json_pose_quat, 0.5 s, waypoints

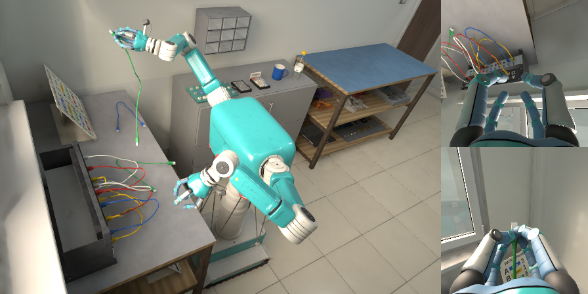R 512 -392 595, 84 -52 16, -27 -65 -71, 3, tips 0 -1 120, 7 0 123, 0 16 122, -15 0 122. L 476 297 325, 54 -20 -82, -31 86 -41, 36, tips 0 25 123, 25 0 123, 0 -25 124, -25 0 123. Base. Camera 762 906 1164, -41 -63 -66, -89 43 14
{"right": {"position": [0.512, -0.392, 0.595], "rotation": [0.093, -0.503, 0.409, -0.755], "gripper": 0.003, "thumb": [0.000, -0.001, 0.120], "index": [0.007, 0.000, 0.123], "middle": [0.000, 0.016, 0.122], "ring": [-0.015, 0.000, 0.122]}, "left": {"position": [0.476, 0.297, 0.325], "rotation": [0.254, -0.212, 0.929, -0.164], "gripper": 0.036, "thumb": [0.000, 0.025, 0.123], "index": [0.025, 0.000, 0.123], "middle": [0.000, -0.025, 0.124], "ring": [-0.025, 0.000, 0.123]}, "base": [0.000, 0.000, 0.000]}

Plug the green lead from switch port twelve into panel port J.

{"right": {"position": [0.509, -0.377, 0.677], "rotation": [0.105, -0.478, 0.372, -0.789], "gripper": 0.000, "thumb": [0.000, 0.013, 0.110], "index": [-0.021, 0.000, 0.102], "middle": [0.000, -0.009, 0.106], "ring": [0.011, 0.000, 0.105]}, "left": {"gripper": 0.035, "ring": [-0.024, 0.000, 0.123]}}
